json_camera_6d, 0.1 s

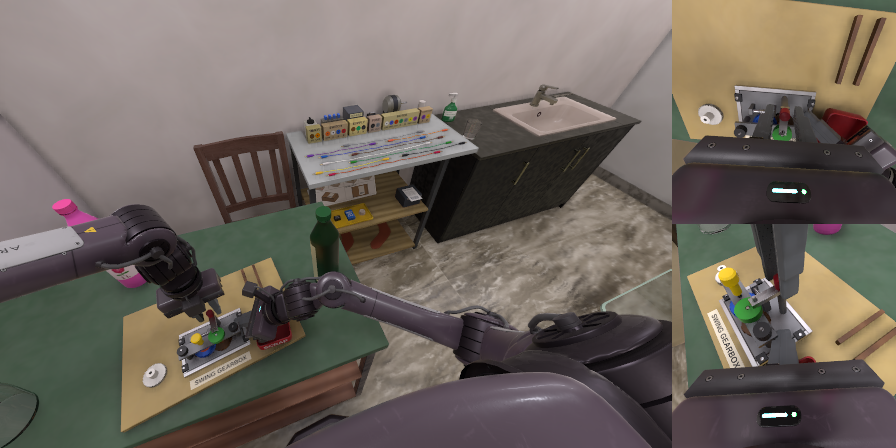R -237 241 635, -79 39 47, 3 -74 67, 0. L -296 205 601, 0 68 73, 88 -35 32, 28. Base. Camera 665, 0 -68 -73
{"right": {"position": [-0.237, 0.241, 0.635], "rotation": [-0.610, -0.545, -0.574, 0.028, -0.739, 0.673], "gripper": 0.000}, "left": {"position": [-0.296, 0.205, 0.601], "rotation": [-0.472, -0.646, 0.600, 0.882, -0.348, 0.319], "gripper": 0.028}, "base": [0.000, 0.000, 0.000]}

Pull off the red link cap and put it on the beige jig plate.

{"right": {"position": [-0.234, 0.254, 0.646], "rotation": [-0.642, -0.534, -0.551, 0.028, -0.734, 0.678], "gripper": 0.000}, "left": {"position": [-0.296, 0.205, 0.602], "rotation": [-0.472, -0.646, 0.601, 0.882, -0.348, 0.318], "gripper": 0.007}, "base": [0.000, 0.000, 0.000]}
